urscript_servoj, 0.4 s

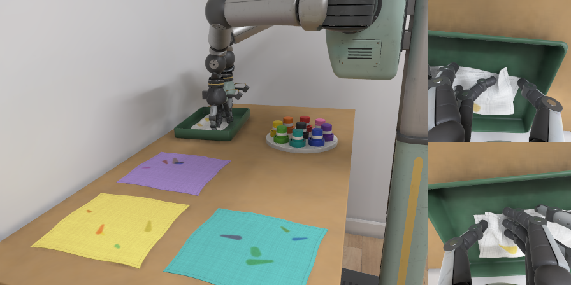R joints 92 32 -112 83 -70 4 43, 580 -220 31, -1 0 -100, -15 99 0, 26, tips 0 -31 146, 23 15 147, 0 13 147, -23 15 147. L joints 92 -9 -116 63 -67 13 83, 556 -74 33, 1 1 -100, -16 99 1, 38, tips 0 43 145, 23 -78 145, 0 -13 147, -23 -77 145. Torso joints 749. Base. Camera -53 1169 443, 42 -84 -33, -90 -44 -4
servoj([1.6017, 0.5581, -1.9564, 1.4483, -1.2132, 0.0698, 0.7462]) # right
rq_move(203) # right
set_thumb([0.000, -0.031, 0.146]) # right
set_index([0.023, 0.015, 0.147]) # right
set_middle([0.000, 0.013, 0.147]) # right
set_ring([-0.023, 0.015, 0.147]) # right
servoj([1.6055, -0.1531, -2.0187, 1.1045, -1.1770, 0.2190, 1.4543]) # left
rq_move(178) # left
set_thumb([0.000, 0.043, 0.145]) # left
set_index([0.023, -0.078, 0.145]) # left
set_middle([0.000, -0.013, 0.147]) # left
set_ring([-0.023, -0.077, 0.145]) # left
set_torso([0.749])
set_base([0.000, 0.000, 0.0000])

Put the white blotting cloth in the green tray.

servoj([1.6074, 0.5657, -1.9567, 1.4451, -1.2169, 0.0750, 0.7353]) # right
rq_move(179) # right
set_thumb([0.000, -0.042, 0.145]) # right
servoj([1.6128, -0.1306, -2.0115, 1.1352, -1.1801, 0.2111, 1.4590]) # left
set_thumb([0.000, 0.042, 0.145]) # left
set_base([0.000, 0.000, -0.0004])
